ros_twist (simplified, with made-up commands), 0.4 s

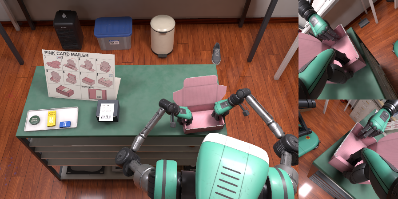R 531 -89 871, 2 -5 -100, -25 97 -6, 4, tips 16 35 124, 23 54 123, 5 54 122, -10 44 56, -22 41 51. L 481 113 873, 2 1 -100, -20 98 1, 9, tips 15 -37 124, 23 -61 124, 6 -61 124, -10 -44 55, -22 -42 51. Base. Camera -267 216 2237, 55 6 -83, 8 -100 -2

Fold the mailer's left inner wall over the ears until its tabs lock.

right_twist: {linear: {x: 0.000, y: 0.000, z: 0.000}, angular: {x: 0.00, y: 0.00, z: 0.00}}
right_gripper: {position: 0.000}
right_thumb: {thumb_x: 0.000, thumb_y: 0.000, thumb_z: 0.000}
right_index: {index_x: 0.000, index_y: 0.000, index_z: 0.000}
right_middle: {middle_x: 0.000, middle_y: 0.000, middle_z: 0.000}
right_ring: {ring_x: 0.000, ring_y: 0.000, ring_z: 0.000}
right_little: {little_x: 0.000, little_y: 0.000, little_z: 0.000}
left_twist: {linear: {x: 0.002, y: -0.002, z: -0.024}, angular: {x: 0.00, y: 0.00, z: 0.00}}
left_gripper: {position: 0.000}
left_thumb: {thumb_x: -0.001, thumb_y: 0.003, thumb_z: 0.001}
left_index: {index_x: 0.000, index_y: -0.003, index_z: 0.000}
left_middle: {middle_x: 0.000, middle_y: 0.000, middle_z: 0.000}
left_ring: {ring_x: 0.000, ring_y: 0.002, ring_z: 0.001}
left_little: {little_x: 0.000, little_y: 0.000, little_z: 0.000}
cmd_vel: {linear: {x: 0.000, y: 0.000}, angular: {z: 0.000}}
